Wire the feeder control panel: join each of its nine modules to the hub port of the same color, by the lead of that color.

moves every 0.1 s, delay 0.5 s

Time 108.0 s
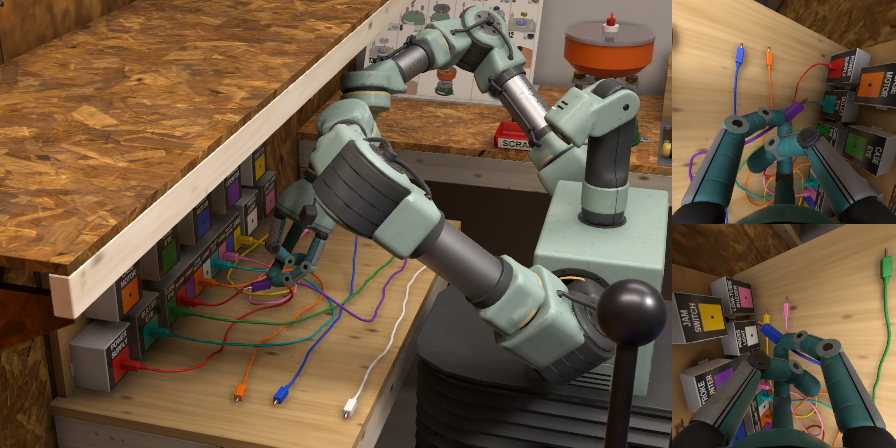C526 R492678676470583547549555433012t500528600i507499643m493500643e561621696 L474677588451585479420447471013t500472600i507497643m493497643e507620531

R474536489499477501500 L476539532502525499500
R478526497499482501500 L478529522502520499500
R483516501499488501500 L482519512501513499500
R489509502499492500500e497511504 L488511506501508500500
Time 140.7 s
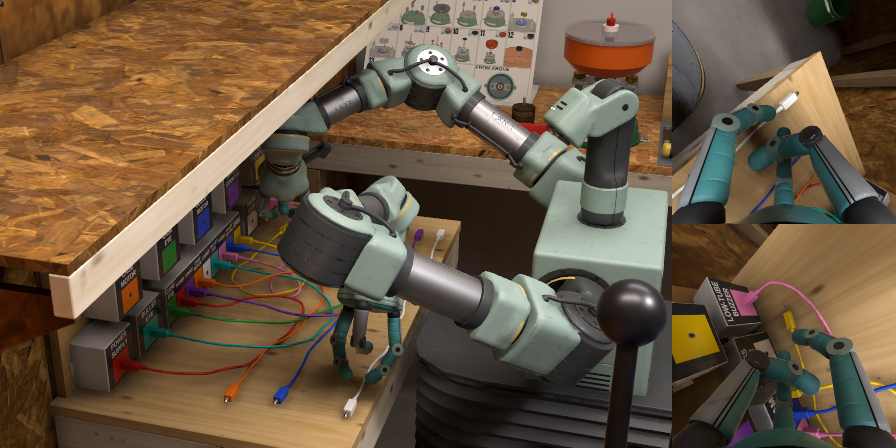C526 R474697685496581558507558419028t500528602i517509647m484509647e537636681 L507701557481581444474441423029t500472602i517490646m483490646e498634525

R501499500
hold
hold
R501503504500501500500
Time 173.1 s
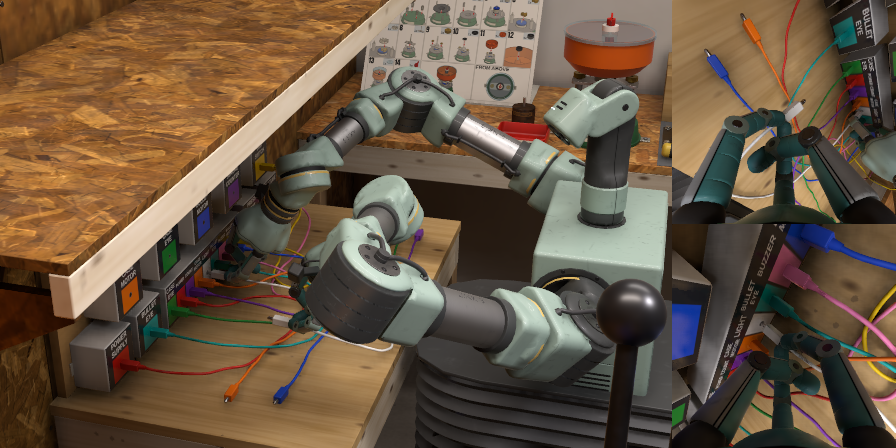C526 R456703637447583519578556472012t500529602i506501643m492501644e533641678 L485692578444581518423441524013t500472600i507497643m493496643e507637499

Ri492495495
hold
R498498503
R496498504
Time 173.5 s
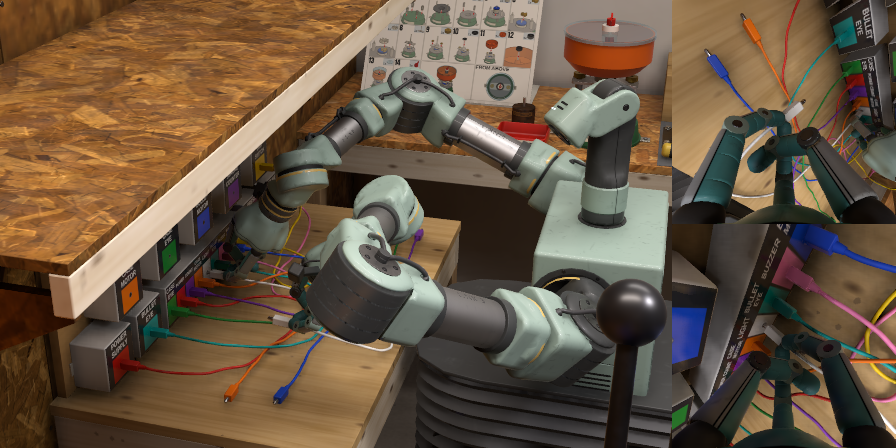C526 R455702637447583518578556472013t500528602i506502644m492502644e533641678 L485692578444581518423441524013t500472600i507497643m493496643e507637499

R493497506
R490497507
R488497507
R487498508
R487498508t500500502
R488498507t500500499
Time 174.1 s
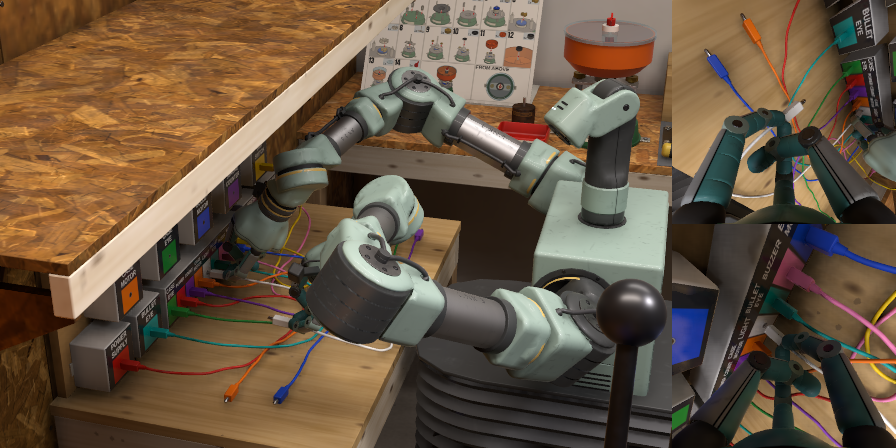C526 R455702638447583518578556472013t500528600i507502644m492503644e533641678 L485692578444581518423441524013t500472600i507497643m493496643e507637499

R491500507
R495501505t500499499
R500502503
R505503500t500500501e502497500
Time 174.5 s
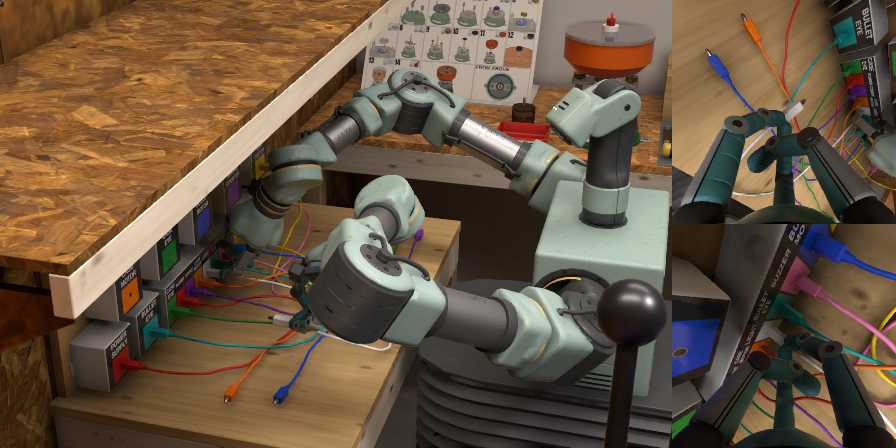C526 R453702638447583518578556472016t500528601i507506645m492506645e532642678 L485692578444581518423441524013t500472600i507497643m493496643e507637499

R507503499 Le502497500
hold
Rt500500502m508496496
Ri490496495m507499497
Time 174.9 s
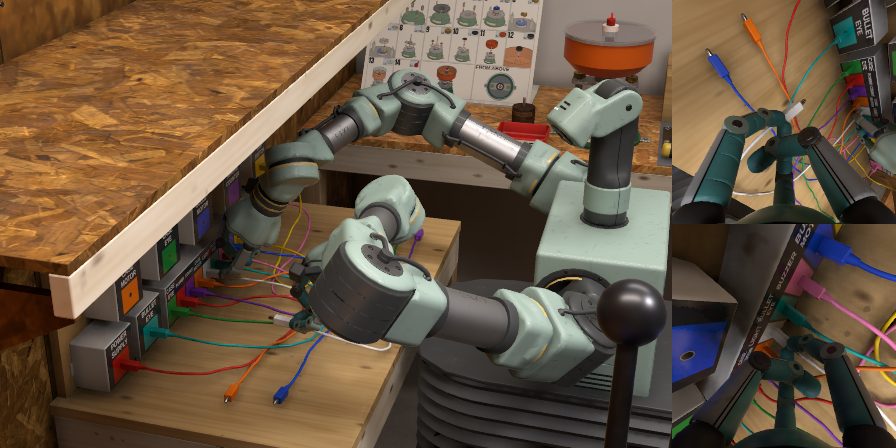C526 R452701639447583518578555472017t500528600i506508645m491509645e532642677 L485692578444581518423441524013t500472600i507497643m493496643e507637499

Ri489496493
Rt500500498i488495492
Ri505503501m493504500
Ri508505499m492505499
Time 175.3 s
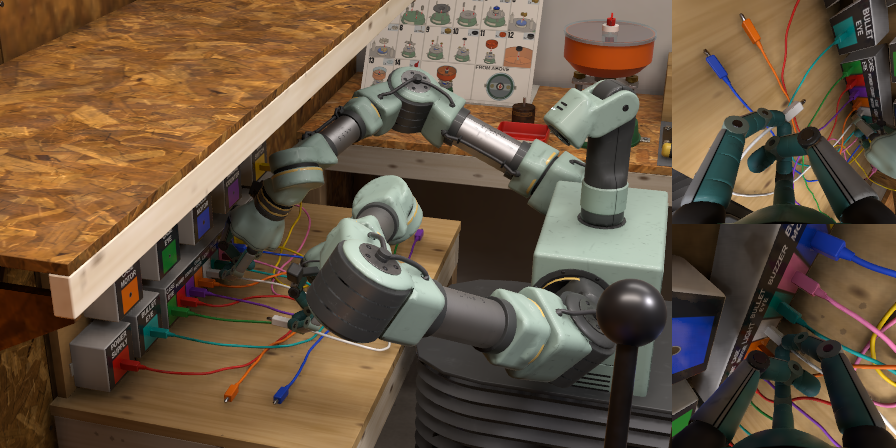C526 R454702638447583518578556472013t500528601i506501644m492502644e533641678 L484692578444581518423441524013t500472600i507497643m493496643e507636499

Rm492505499
Ri510506501m492506500
Rt500500501i507505503m497504503
Ri503504503m500502503
Rt500500502m502501503
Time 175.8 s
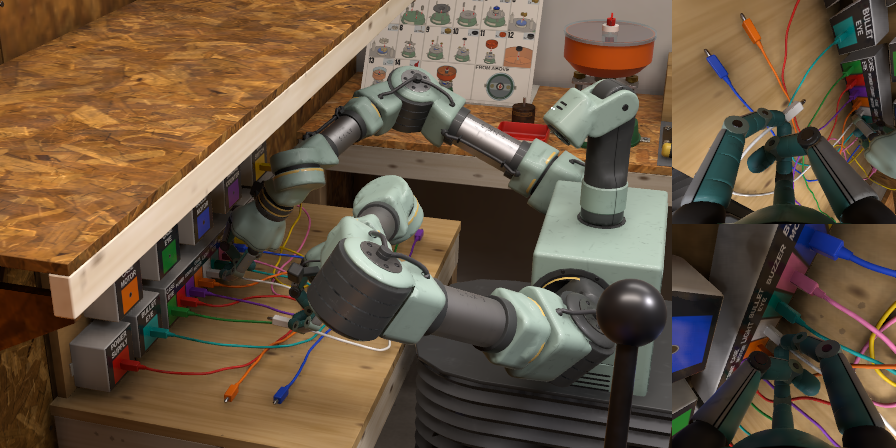C526 R454702638447582518578557472015t500528601i507502643m489503643e533641678 L485692578444581518423441524013t500472600i507497643m493496643e508636499

hold
hold
hold
R503495500
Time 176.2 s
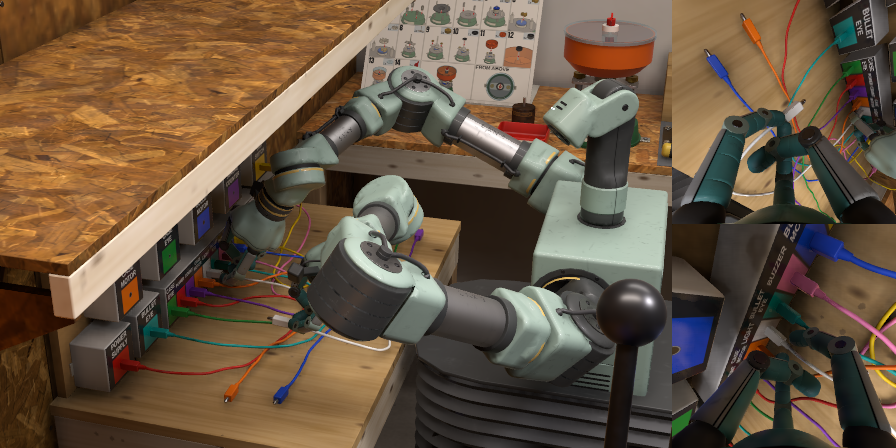C526 R454702638446582519578557472029t500528601i517508645m481509645e533641678 L485692578444581518423441524013t500472600i507497643m493496643e508636499

R506491500
R515483505500501500500
R525477512i500500501 L501498502
R538473524500503500500 L501498510
R548471534500504500500 L501498521502500499500
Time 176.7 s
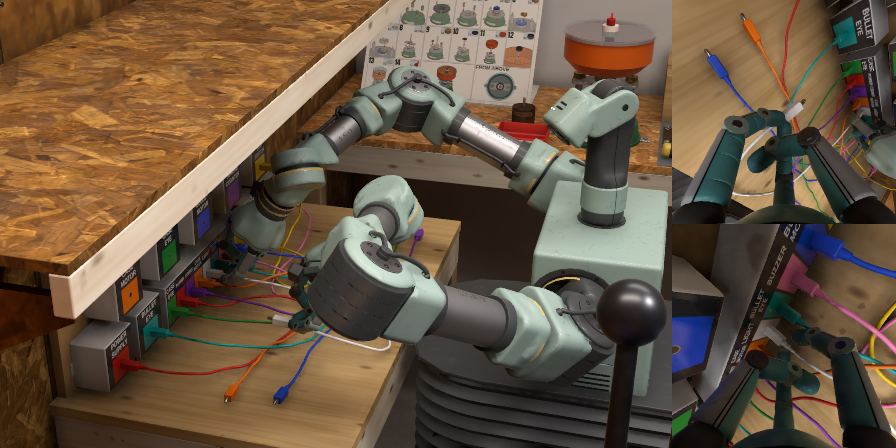C526 R454702638447582519578557472028t500528603i517509646m483509647e533641678 L485692578444581518423441524013t500472600i507497643m493496643e508636499

R555471543500505500500 L499498540503500498500
R558473547500505500500 L498498557505499497500
R560476549500505500500 L497498570507499497500
R561479549501505500500 L497498576508499497500
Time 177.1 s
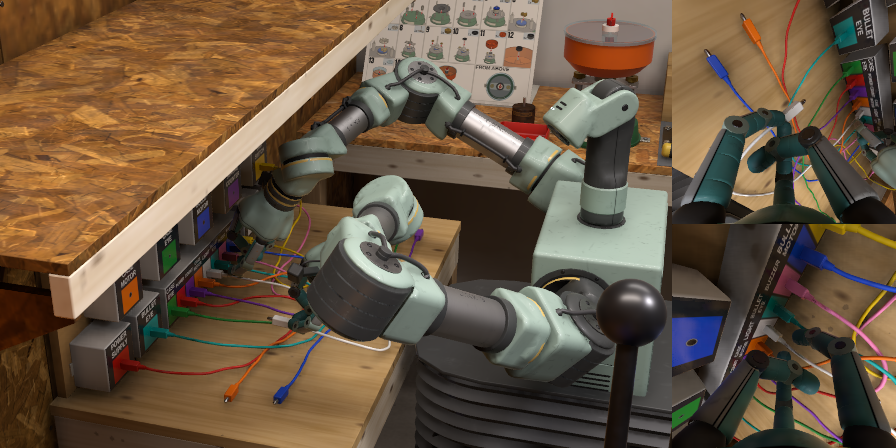C526 R460696641447582519577557472029t500528603i517510647m483510647e538636682 L485692579444581518423441524013t500472600i507497643m493496643e507636499

R563483550501506500500 L497498578508500497500e482502567
R563487550501506500500 L497497578508500497500e487503567
R563491550500506500500 L497495578508500497500
R562496549500505500500 L497494578508499497500
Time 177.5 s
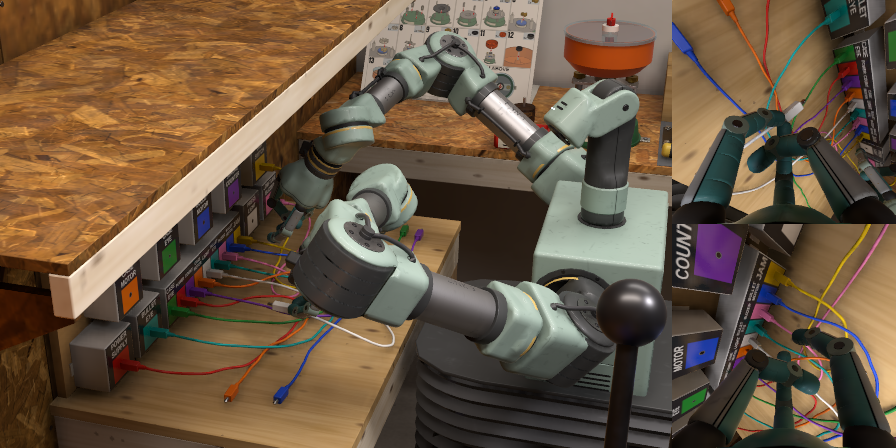C526 R478687656447582522575557467028t500528603i517510647m483510647e553628697 L484691594446581522421442521013t500472600i507497643m493496643e501634514

R560505548500505500500e563517536 L496494578509499497500
R558514546501505500500 L496495578508499497500
R556522543501506500500 L496498577509500497500
R552525539501505500500 L497503575508500497500
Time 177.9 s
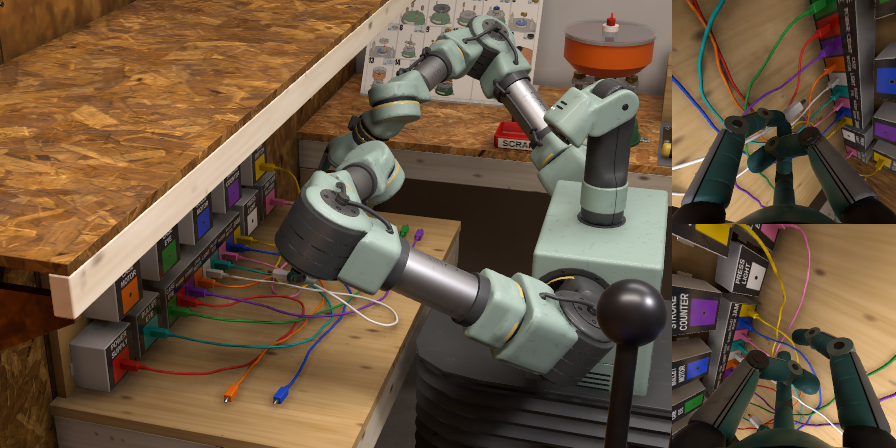C526 R499683672448581526573558463028t500528603i517510647m483510647e574627711 L483691620449581528419444516013t500472600i507497643m493496643e496635536

R542522532501505500500 L497510573509500497500
R531516523 L496514571508500497500
R517508512 L494517566508500497500
R508503505500501499500 L491518557508500497500
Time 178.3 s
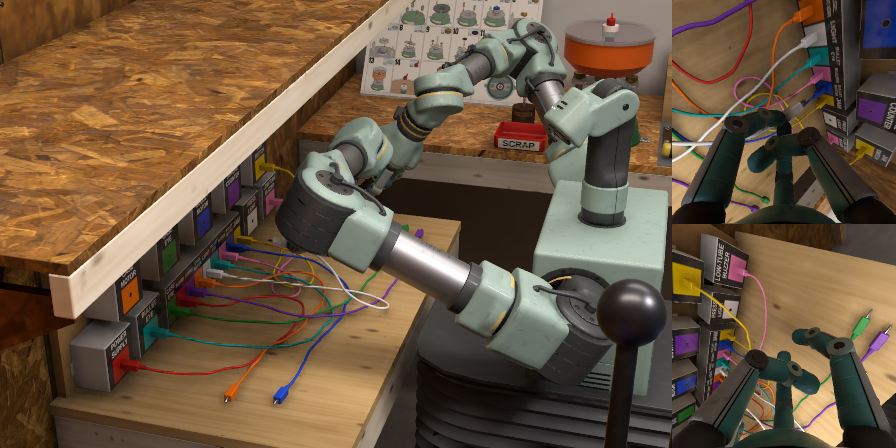C526 R518686688449581529570559459028t500528603i517510647m483510647e595634723 L481690647452581535416446510013t500472600i507497643m493496643e496638558

L488517542507499498500
L484515527505499499500
L485511514504500500500
L488507507
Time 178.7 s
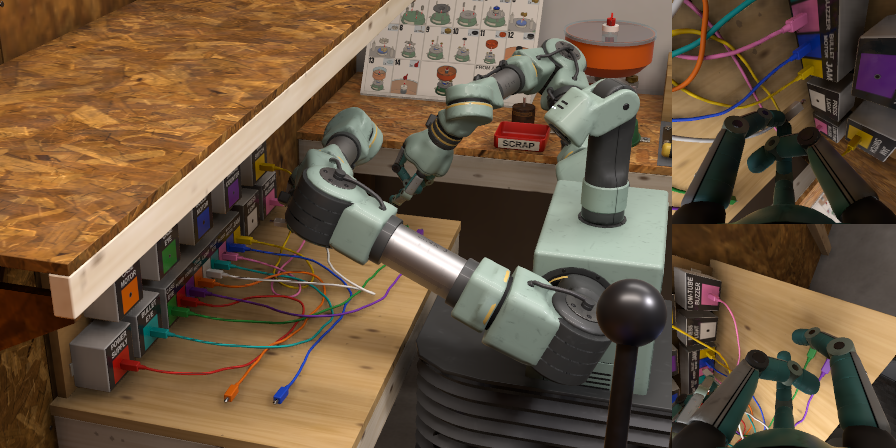C526 R530693698450581531568559457028t500528603i517510647m483510647e608645729 L480694671456580541414449505013t500472600i507497643m493496643e498647577

L493503502
L497500500501500500500
hold
hold
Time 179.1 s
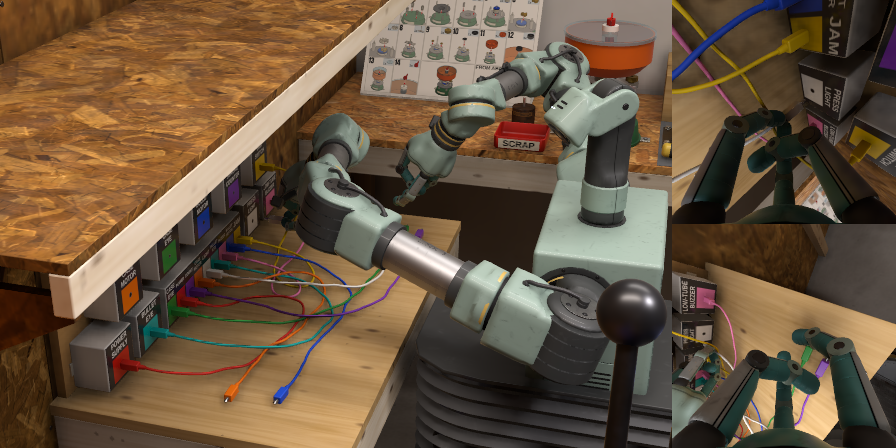C526 R530693698451581531568559456028t500528603i517510647m483510647e608645730 L475699683457578545413451501013t500472600i507497643m493496643e500655586

hold
hold
hold
R500498498 L500498497
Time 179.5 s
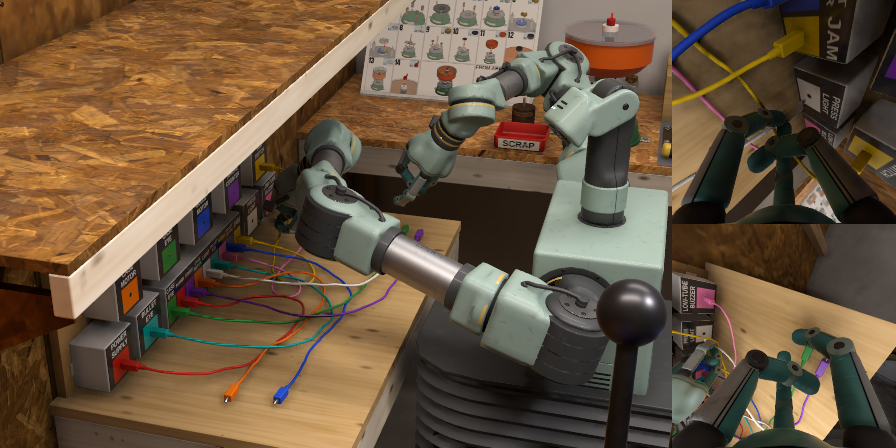C526 R530693698451581531568559456028t500528603i517510647m483510647e608645730 L474701684457577547413451501013t500472600i507497643m493496643e499657586

hold
hold
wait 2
L497499501499500500500
L494499503
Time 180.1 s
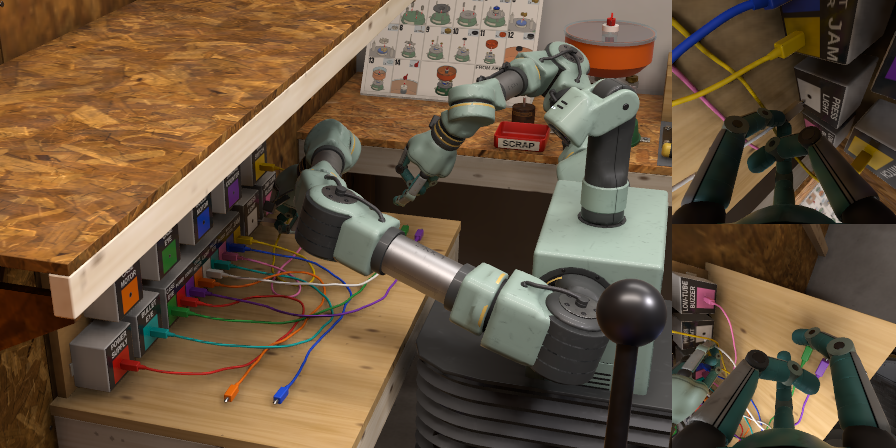C526 R530693698451581531568559456028t500528603i517510647m483510647e608645729 L474701684457577547413451501013t500472600i507497643m493496643e499657586

L493500505
L495501505499500500500
L498501504
L499501504
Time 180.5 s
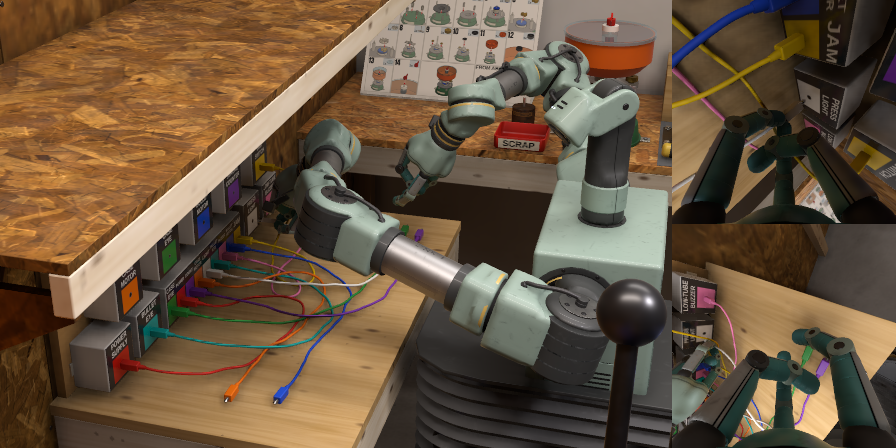C526 R530693698451581531568559456028t500528603i517510647m483510647e608645729 L473700684457577547413451501013t500472600i507497643m493496643e499657586

L499500503
L497499501
L496498500
L495496498
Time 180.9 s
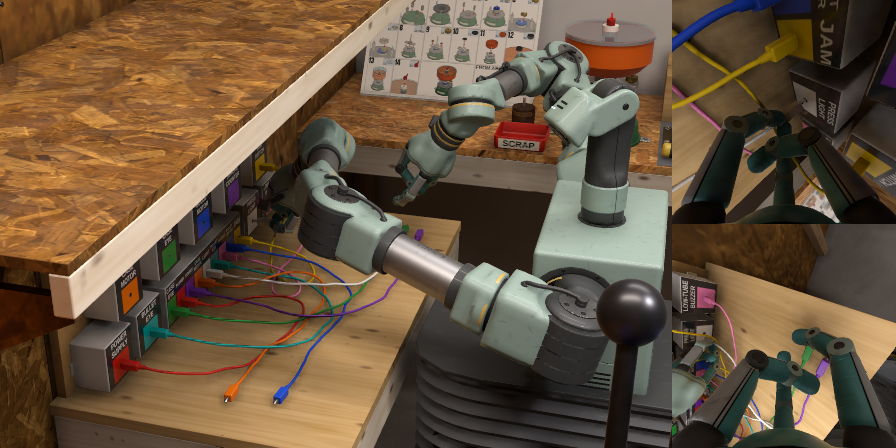C526 R530693698451581531568559456028t500528603i517510647m483510647e608645729 L471701686457578545413451502013t500472600i507497643m493496643e501657588

hold
hold
L498498498501499501500
L498498499
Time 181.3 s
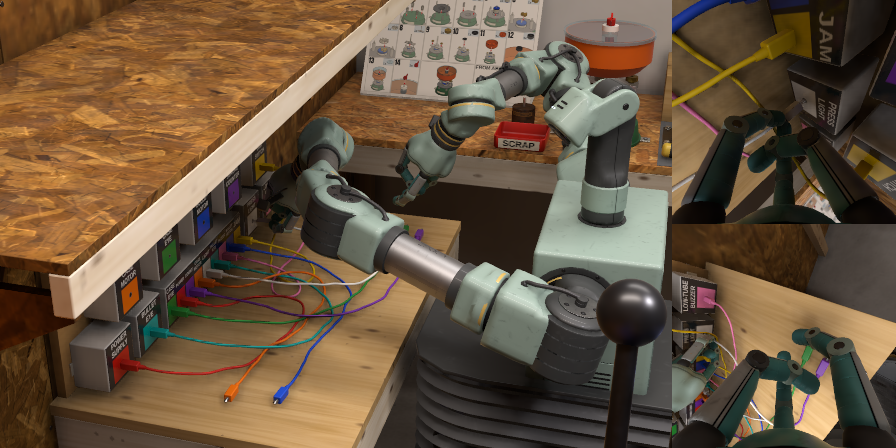C526 R530693698451581531568559456028t500528603i517510647m483510647e608645729 L471702687458578545413451502013t500472600i507496643m493496643e501658590

hold
hold
L495498497
L492498497
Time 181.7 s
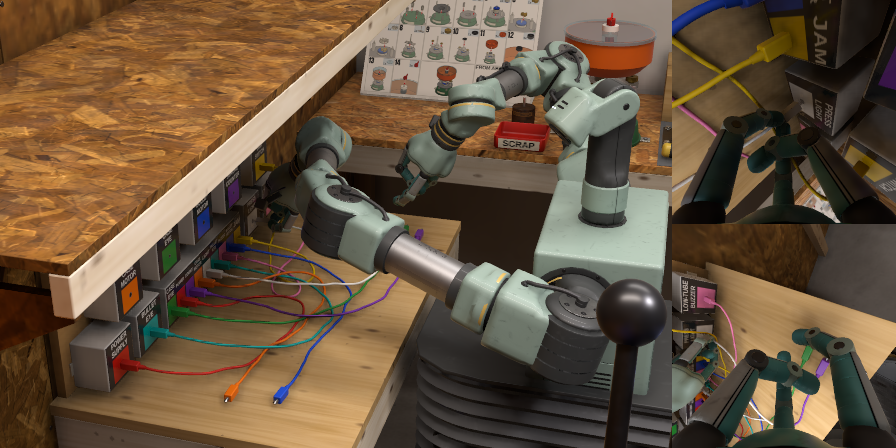C526 R530693698451581531568559456028t500528603i517510647m483510647e608645729 L470701687458578546413452502014t500472600i507495644m493495644e501658590

L489497497
L487497497
L485497498t500500499m509505495
R500499499 L484498499i489507493m509507495
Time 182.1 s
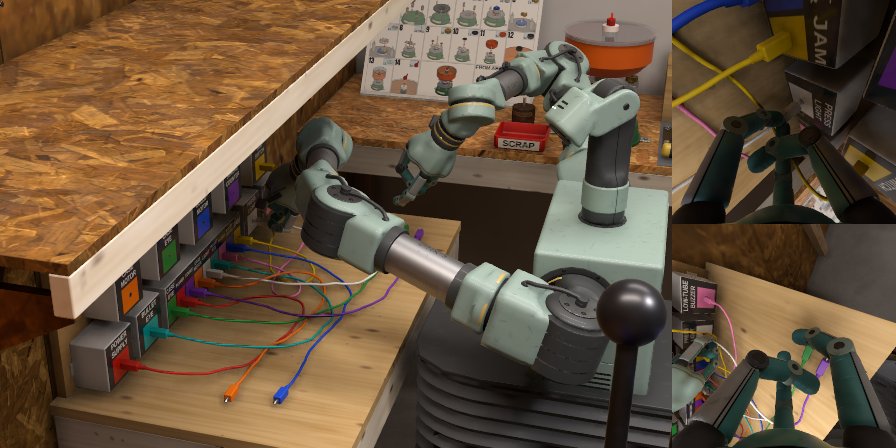C526 R530693698451581531568559456028t500528603i517510647m483510647e608645729 L470701687457578546413451502015t500472600i507495644m493494644e501658589

L484498499500499501500t500500501m508509494
L487499499
L492499498i490509493m508511494
L497500497
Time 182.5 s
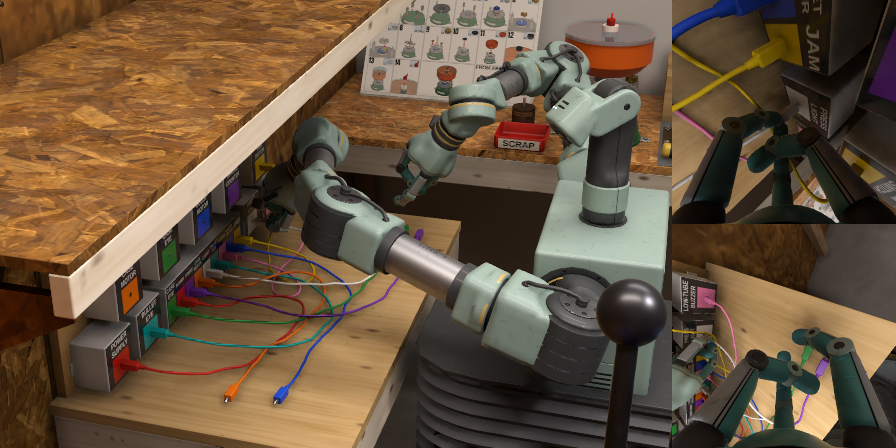C526 R530693698450581531568559456028t500528603i517510647m483510647e608645729 L468701686458578546413452502018t500472600i508492644m493490644e501658589

L502501497
L507501497
L506500498t500500501
L504499498t500500499i491504494m510506494
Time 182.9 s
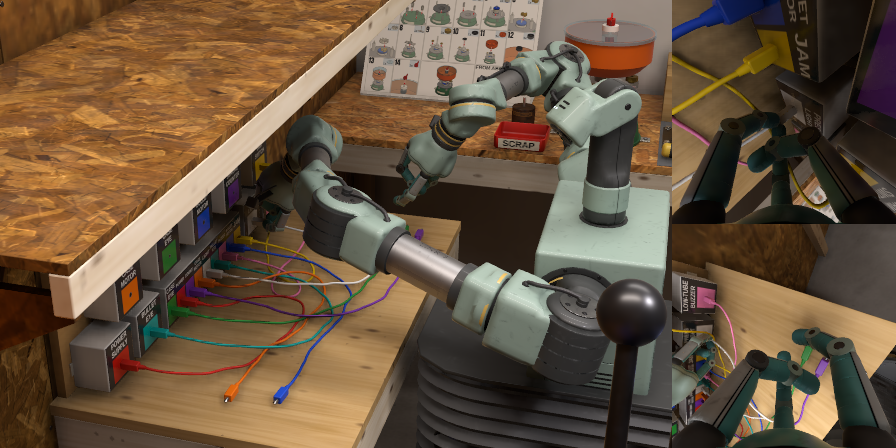C526 R530693698450581531568559456028t500528603i517510647m483510647e608645729 L467700687458579546412452503021t500472601i507490644m492488645e501659590

Li490502494m510503495
hold
Li490501494m510502495
hold
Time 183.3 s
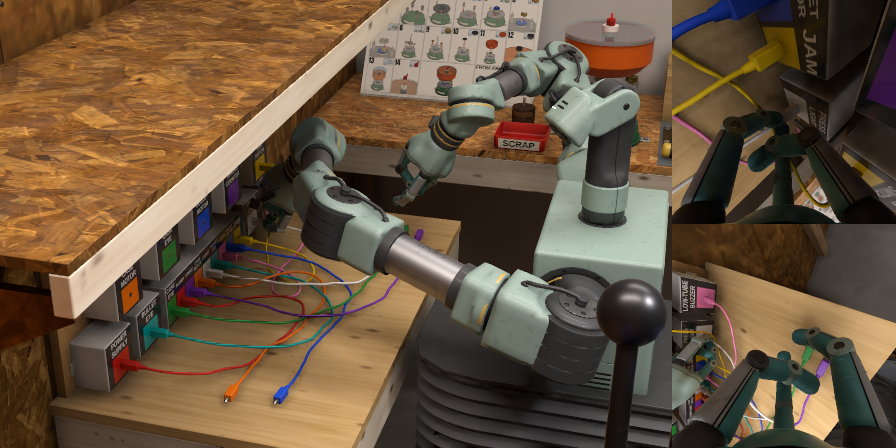C526 R530693698451581531568559456028t500528603i517510647m483510647e607645729 L468701687457578546413451502014t500472601i507496643m491495644e501658589

Lt500500501i508495499m492495499
L501498498t500500502
Li509496499m492496499
Li509495503m492496502
Li504497504m497498503
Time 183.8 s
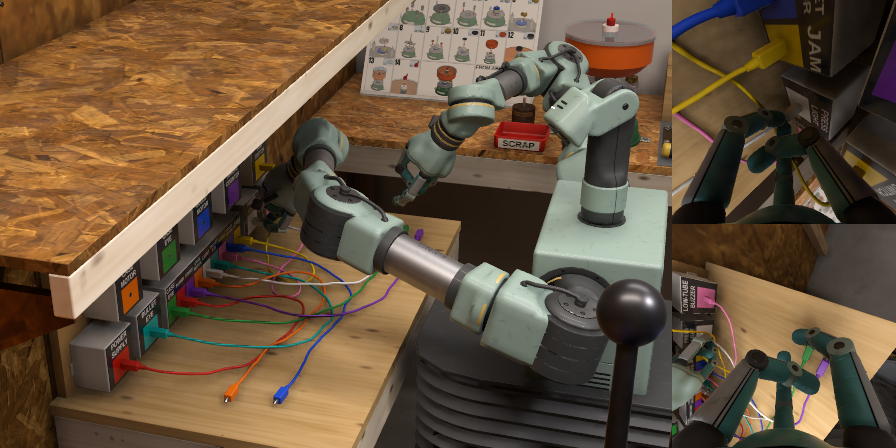C526 R530693698451581531568559456028t500528603i517510647m483510647e608645729 L468701687457578545413451501014t500472600i507497643m492495644e501658589

Lt500500498i501499503m499500503
Li499501502m502501502
hold
Lm501501501
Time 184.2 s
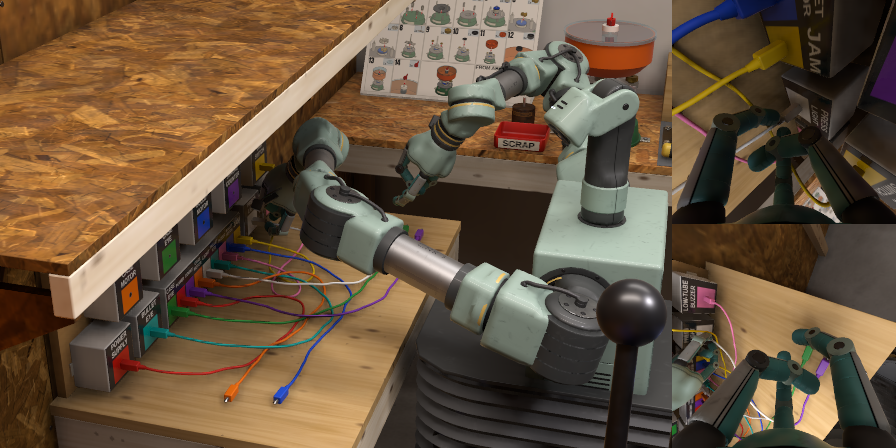C526 R530693698451581531568559456028t500528603i517510647m483510647e608645729 L468701686457578545413451501026t500472602i514492641m484491642e501658589

Lt500500501i499500501
hold
Lt500500501
Lt500500502
